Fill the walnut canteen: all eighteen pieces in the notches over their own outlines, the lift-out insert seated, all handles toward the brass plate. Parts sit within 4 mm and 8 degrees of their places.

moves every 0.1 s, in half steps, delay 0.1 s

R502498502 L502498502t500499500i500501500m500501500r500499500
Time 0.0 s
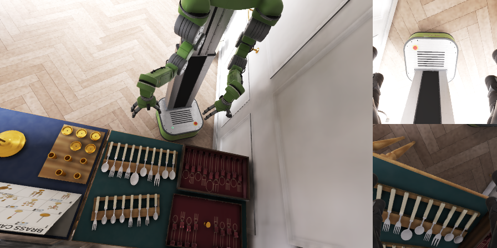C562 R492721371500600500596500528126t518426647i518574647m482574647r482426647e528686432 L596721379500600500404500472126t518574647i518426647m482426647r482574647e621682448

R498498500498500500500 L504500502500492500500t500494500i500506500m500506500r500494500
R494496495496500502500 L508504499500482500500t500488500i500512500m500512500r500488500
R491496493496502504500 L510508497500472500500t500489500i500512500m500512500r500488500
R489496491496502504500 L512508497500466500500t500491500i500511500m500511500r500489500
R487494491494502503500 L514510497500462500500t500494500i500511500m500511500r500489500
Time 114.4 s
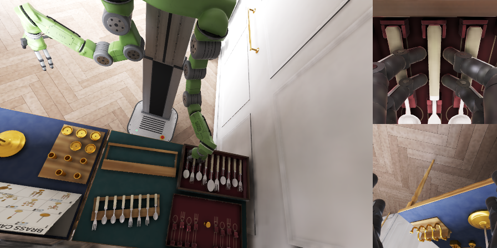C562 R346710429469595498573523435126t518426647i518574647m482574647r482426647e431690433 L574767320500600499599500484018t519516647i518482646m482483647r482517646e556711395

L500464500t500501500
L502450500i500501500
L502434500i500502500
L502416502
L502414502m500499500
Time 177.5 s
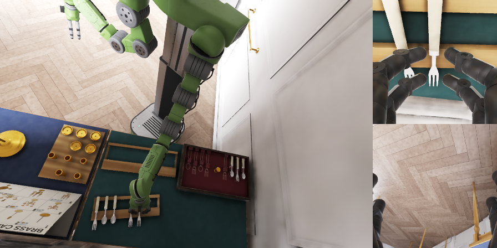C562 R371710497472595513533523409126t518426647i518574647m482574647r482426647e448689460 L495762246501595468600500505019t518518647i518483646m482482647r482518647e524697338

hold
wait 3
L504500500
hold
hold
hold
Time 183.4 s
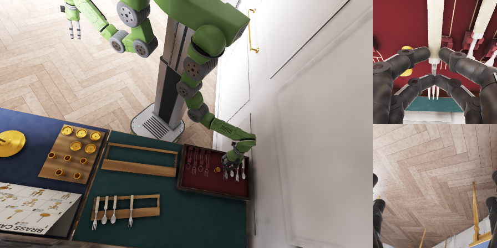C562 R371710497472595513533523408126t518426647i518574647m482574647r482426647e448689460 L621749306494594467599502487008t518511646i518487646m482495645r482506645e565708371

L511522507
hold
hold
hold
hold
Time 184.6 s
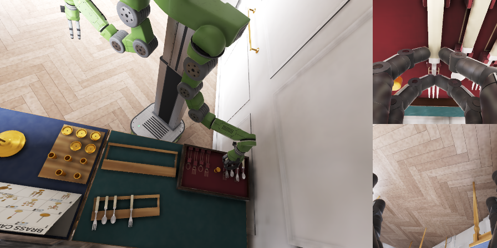C562 R371710497472595513533523408126t518426647i518574647m482574647r482426647e448689460 L623752307495595468599500487008t518511646i518487646m482495645r482506645e565708371

L499508492514502497500
L500514496
L500512500502500500500
L500508502
L500504502
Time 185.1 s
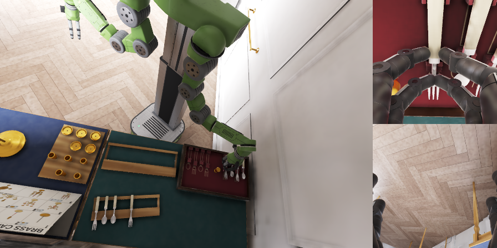C562 R371710497472595513533523409126t518426647i518574647m482574647r482426647e448689460 L622755306496597476599501486008t518511646i518487646m482495645r482506645e567708369

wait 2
Lt500491496i500512495m500510495r500489495
Lt500497499i500504499m500504499r500496499
Lt500501500i500499500m500499500r500501500
Lt500501500i500499500m500499500r500501500
Lt500502500i500498500m500498500r500502500
Lt500502500i500498500m500498500r500502500
Lt500506500i500495500m500493500r500507500
Lt500505500i500496500m500491500r500508500
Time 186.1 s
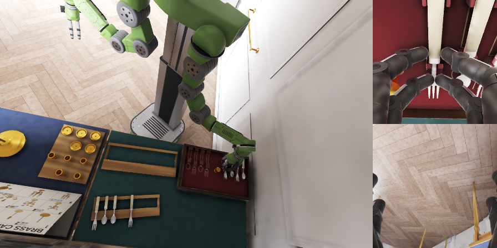C562 R371710497472595513533523409126t518426647i518574647m482574647r482426647e448689460 L622755306496597476599501486015t518515647i518483647m482491646r482510646e566708369

Lt500503500i500499500r500508501
hold
L500496500m500497501
L500486500
L498472500
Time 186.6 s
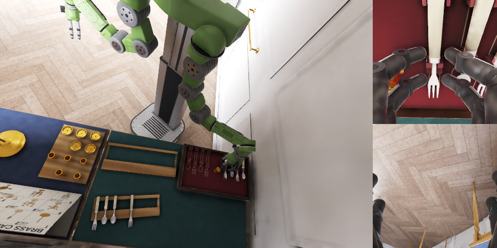C562 R371710497472595513533523408126t518426647i518574647m482574647r482426647e448689460 L622754306496597476599501486020t518518647i518482647m482483647r482517647e566708369

L486460495
L467456487500498500500
L440460476
L415470466498498500500
L399484459498496502500
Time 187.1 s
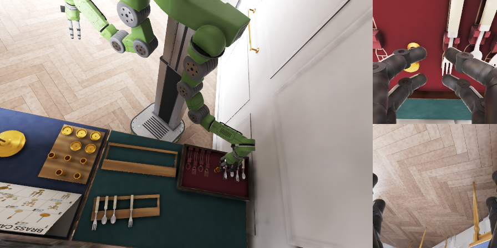C562 R371710497472595513533523409126t518426647i518574647m482574647r482426647e448689460 L611744301497597475599500487020t518518647i518482647m482482647r482517647e562707369

L394492456498496502500
L394498456498496502500
L392502456
L392506456498496502500
L394508456498496502500
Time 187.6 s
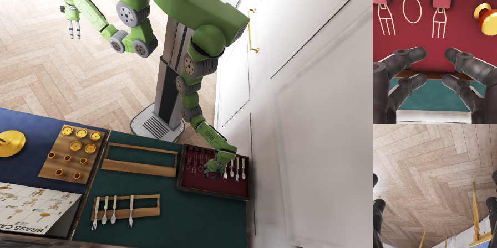C562 R371710497472595513533523409126t518426647i518574647m482574647r482426647e448689460 L586744290498597474600499490020t518518647i518482647m482482647r482517647e554709370

L394510454498496502500
L394512454498496502500
L394514456496496502500
L394514456496496502500
L394514456496496502500
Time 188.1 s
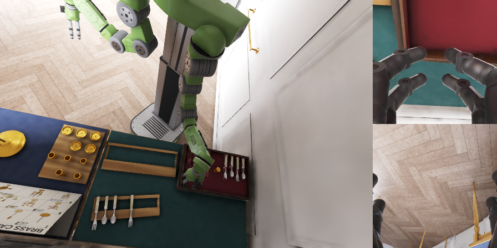C562 R371710497472595513533523409126t518426647i518574647m482574647r482426647e448689460 L555747276499596472600499495020t518518647i518482647m482482647r482517647e547710366

L394514456496496502500
L396516456498496502500
L396518456498496502500
L396518454496496502500
L396520456496496502500
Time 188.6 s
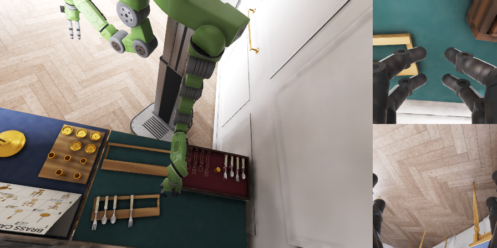C562 R371710497472595513533523409126t518426647i518574647m482574647r482426647e448689460 L527752264500596471600499499020t518518647i518482647m482482647r482517647e540709357

L396520456496496502500
L396520456498496502500
L396520454498496502500
L398522457496496504500
L407522459
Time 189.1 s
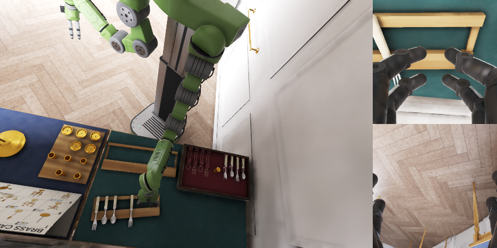C562 R371710497472595513533523409126t518426647i518574647m482574647r482426647e448689460 L500758252501595469600500503020t518518647i518482647m482482647r482517647e527702343

L419520464498498502500
L436516472498498502500
L455514482498498502500
L479508490
hold
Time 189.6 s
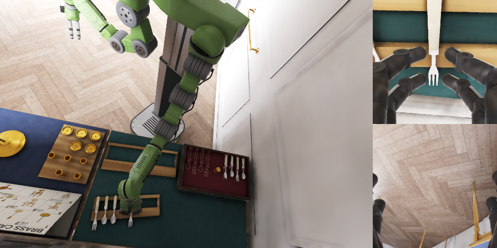C562 R371710497472595513533523409126t518426647i518574647m482574647r482426647e448689460 L484762246502595468600500505020t518518647i518482647m482482647r482517647e518693334

hold
hold
hold
hold
hold
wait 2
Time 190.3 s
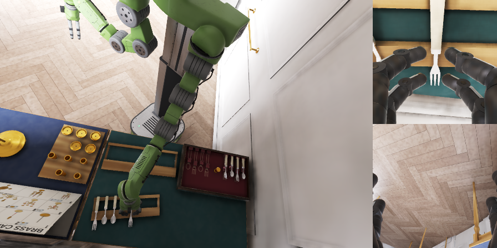C562 R371710497472595513533523409126t518426647i518574647m482574647r482426647e448689460 L485762245501595468600501505020t518518647i518482647m482482647r482517647e518693334

L504514502
L506528503498498500500
L504530502
L502520500
L502510502
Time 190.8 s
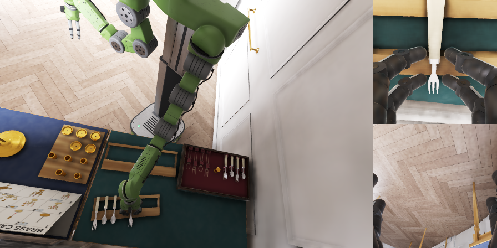C562 R371710497472595513533523409126t518426647i518574647m482574647r482426647e448689460 L485768245502594467600500506020t518518647i518482647m482482647r482517647e518693334

hold
hold
L502498500
hold
Lt500497500i500503500m500503500r500497500
Lt500495500i500505500m500506500r500494500
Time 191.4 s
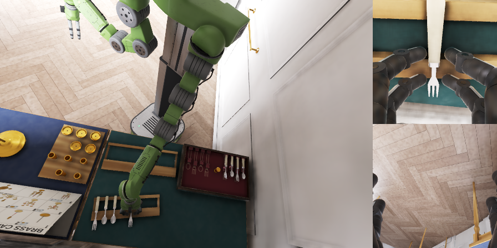C562 R371710497472595513533523408126t518426647i518574647m482574647r482426647e448689460 L485768245502594467600500506019t518518647i518483647m482483647r482517647e518693334

Lt500495500i500506500
Lt500495500i500506500m500506500r500494500
Lt500495500i500503500m500506500r500494500
Lt500500499i500501500m500506500r500494500
Lt500500499i500500499m500506499r500494499
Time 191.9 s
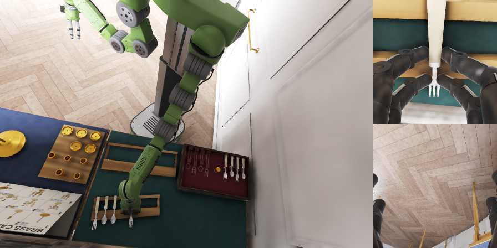C562 R371710497472595513533523408126t518426647i518574647m482574647r482426647e448689460 L485768245502594467600500506010t518513647i518486648m482491647r482508647e518693334

Lt500495498i500507497m500504498r500496498
Lt500490497i500513495m500509495r500491495
Lt500486495i500519492m500514492r500486492
L502496502i500519491m500515492r500485492
L502488502i500519492m500514493
